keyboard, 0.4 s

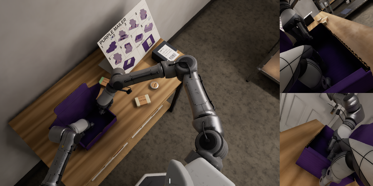R -166 1255 490, -9 99 -10, -65 -14 -75, 1, tips 17 36 122, 20 56 122, 7 49 67, -11 46 61. L -269 1301 375, 0 100 0, -66 0 -75, 12, tips 17 -30 119, 18 -70 120, 7 -47 79, -11 -44 70. Base. Camera 1303, 2 90 43, 100 -2 0

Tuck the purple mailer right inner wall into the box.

R> d1 r1 k3 j3 x1 thumb 1 4 -1 index 1 -5 -3 L> z8
